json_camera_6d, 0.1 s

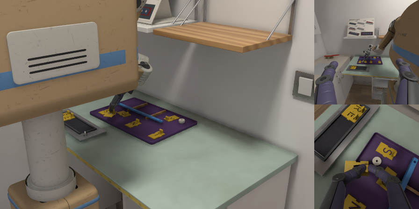R -185 14 1481, -47 76 45, 27 -35 89, 1, tips 0 -8 146, 0 9 146. L -617 -145 834, 67 -21 71, 75 23 -63, 126, tips 0 75 146, 0 -74 147. Base. Camera 614, -1 -93 -37
{"right": {"position": [-0.185, 0.014, 1.481], "rotation": [-0.838, -0.545, 0.041, 0.274, -0.354, 0.894], "gripper": 0.001, "thumb": [0.000, -0.008, 0.146], "index": [0.000, 0.009, 0.146]}, "left": {"position": [-0.617, -0.145, 0.834], "rotation": [0.029, -0.950, -0.310, 0.745, 0.227, -0.627], "gripper": 0.126, "thumb": [0.000, 0.075, 0.146], "index": [0.000, -0.074, 0.147]}, "base": [0.000, 0.000, 0.000]}

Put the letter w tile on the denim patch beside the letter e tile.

{"right": {"position": [-0.235, 0.012, 1.472], "rotation": [-0.774, -0.604, 0.192, 0.460, -0.328, 0.825], "gripper": 0.000, "thumb": [0.000, 0.001, 0.142], "index": [0.000, -0.004, 0.141]}, "left": {"position": [-0.618, -0.145, 0.834], "rotation": [0.029, -0.950, -0.310, 0.745, 0.227, -0.627], "gripper": 0.126, "thumb": [0.000, 0.075, 0.146], "index": [0.000, -0.074, 0.147]}, "base": [0.000, 0.000, 0.000]}
